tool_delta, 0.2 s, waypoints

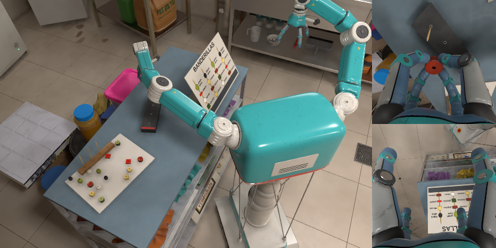R 471 914 1249, 0 100 0, -98 0 -22, 126, tips 0 -73 123, 72 0 123, 0 72 123, -72 0 123. L -262 1129 1205, 1 100 1, 100 -1 -6, 22, tips 0 17 123, 18 0 123, 0 -18 123, -18 0 123. Base. Camera 1313, -4 78 62, 100 5 0

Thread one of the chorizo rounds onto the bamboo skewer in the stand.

R500500499 L520506495501500500486t500489495i483500491m500517492r516500492
